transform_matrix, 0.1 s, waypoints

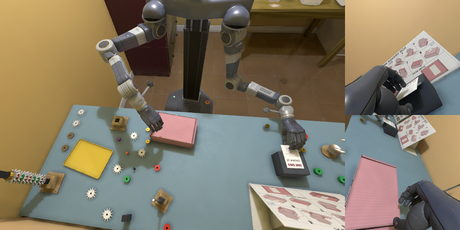R 570 -95 912, 0 0 -100, 46 89 0, 31, tips 15 24 124, 21 70 125, 4 70 125, -12 70 122, -27 73 109. L 515 589 839, 75 14 -64, -63 -13 -77, 37, tips 15 -21 124, 21 -73 125, 4 -73 125, -12 -74 122, -28 -75 109. Base. Camera 893 115 1641, -46 -16 -87, -24 97 -6
right matrix: -0.886 0.463 0.003 0.570 0.463 0.886 0.000 -0.095 -0.002 0.001 -1.000 0.912; gripper: 0.031; thumb: 0.015 0.024 0.124; index: 0.021 0.070 0.125; middle: 0.004 0.070 0.125; ring: -0.012 0.070 0.122; little: -0.027 0.073 0.109
left matrix: 0.191 -0.630 0.753 0.515 -0.982 -0.127 0.143 0.589 0.005 -0.766 -0.643 0.839; gripper: 0.037; thumb: 0.015 -0.021 0.124; index: 0.021 -0.073 0.125; middle: 0.004 -0.073 0.125; ring: -0.012 -0.074 0.122; little: -0.028 -0.075 0.109
base: 0.000 0.000 0.000

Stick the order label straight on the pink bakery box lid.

right matrix: -0.882 0.471 0.004 0.569 0.471 0.882 -0.002 -0.096 -0.004 0.000 -1.000 0.912; gripper: 0.032; thumb: 0.015 0.023 0.125; middle: 0.004 0.070 0.126
left matrix: 0.192 -0.630 0.752 0.518 -0.981 -0.127 0.145 0.590 0.004 -0.766 -0.643 0.839; gripper: 0.036; middle: 0.004 -0.073 0.126; ring: -0.012 -0.073 0.122
